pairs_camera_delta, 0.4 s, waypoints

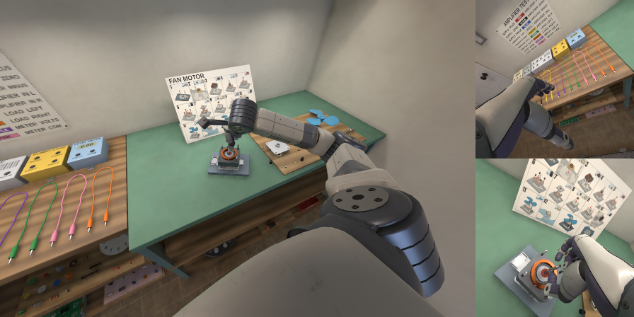R -35 -49 622, -7 69 72, -18 -72 67, 14, tips 17 27 107, 18 67 108, 6 44 69, -10 41 60, -22 40 55. L -518 191 131, 0 69 73, 59 59 -55, 96, tips 15 12 123, 21 -106 124, 4 -106 125, -13 -107 122, -28 -104 102. Base. Camera 530, 0 -69 -73

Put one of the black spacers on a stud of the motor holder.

R: position x=-1 y=-19 z=-20 rotation rx=-0.1 ry=+0.0 rz=-0.1 grip=-1 thumb thumb_x=+0 thumb_y=+1 thumb_z=-1 index index_x=+0 index_y=+0 index_z=+0 middle middle_x=+0 middle_y=+0 middle_z=+5 ring ring_x=+1 ring_y=-2 ring_z=+4 little little_x=+1 little_y=-1 little_z=+4 | base forward=+0 left=+0 turn_left=+0.0
